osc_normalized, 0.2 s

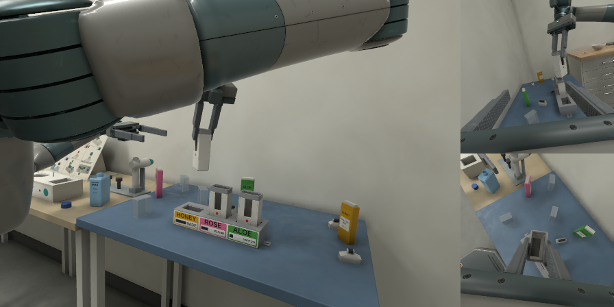R 594 -119 1068, 31 31 -90, 71 -71 -1, 36. L 703 147 1039, 3 -100 -9, -99 -2 -10, 128. Base. Camera -88 -473 1130, 92 35 -14, 37 -93 7

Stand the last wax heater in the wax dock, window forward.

[0.029, 0.066, -0.165, 0.000, 0.007, 0.335, 0.60, 0.000, 0.000, 0.000, 0.000, 0.000, 0.000, -1.00, 0.000, 0.000, 0.000]
